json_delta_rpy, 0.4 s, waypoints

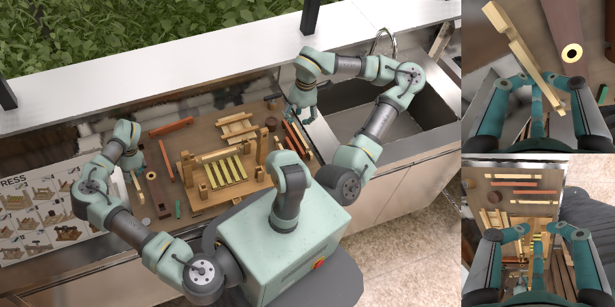R 330 -345 305, 0 0 -100, -71 70 0, 32, tips 0 -24 146, 22 12 147, -21 12 147. L 593 169 88, 4 12 -99, -17 -98 -13, 9, tips 0 16 147, 8 -7 144, -7 -7 144. Base. Camera -245 350 1352, 46 -34 -82, -59 -81 0

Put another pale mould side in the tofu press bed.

{"right": {"position": {"x": -0.7, "y": 0.7, "z": 0.4}, "rotation": {"roll": 0.0, "pitch": -0.1, "yaw": 0.0}, "grip": 0.22, "thumb": {"thumb_x": 0.0, "thumb_y": 0.3, "thumb_z": -0.4}, "index": {"index_x": 0.2, "index_y": 0.0, "index_z": 0.5}, "middle": {"middle_x": 0.4, "middle_y": -0.2, "middle_z": -0.5}}, "left": {"position": {"x": -150.2, "y": -25.5, "z": 79.3}, "rotation": {"roll": -4.3, "pitch": -0.6, "yaw": 28.7}, "grip": 0.00, "thumb": {"thumb_x": 0.0, "thumb_y": -7.6, "thumb_z": -4.1}, "index": {"index_x": -2.6, "index_y": 3.8, "index_z": -1.9}, "middle": {"middle_x": 3.3, "middle_y": 4.7, "middle_z": -2.9}}}
